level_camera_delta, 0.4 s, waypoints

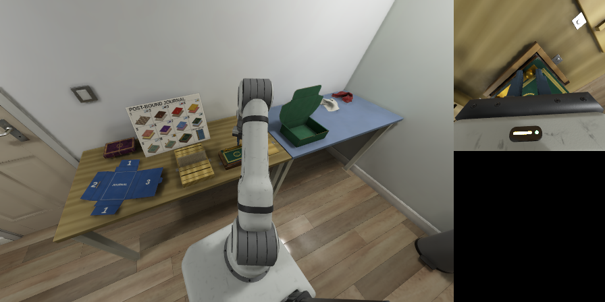R 91 679 709, 0 100 0, 96 0 -27, 24. Base. Camera 758, 0 72 69, 100 0 0

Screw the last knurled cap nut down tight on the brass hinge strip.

R500500500500499500476
